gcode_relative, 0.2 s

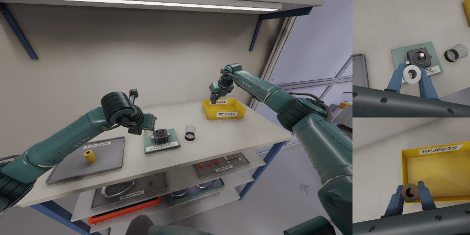R 689 -406 136, 50 -2 -87, -6 -100 -1, 29. L 503 -1 141, 55 -25 -79, -42 -91 0, 29. Camera 115 -22 452, 79 -20 -58, -25 -97 0

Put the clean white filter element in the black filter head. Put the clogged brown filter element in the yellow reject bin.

T1 G91 G1 X10.6 Y-27.0 Z-2.4 A0.2 B-0.2 C-1.8 S22.8
T2 G91 G1 X-1.7 Y-15.0 Z-0.7 A-0.4 B-0.1 C-2.6 S22.6
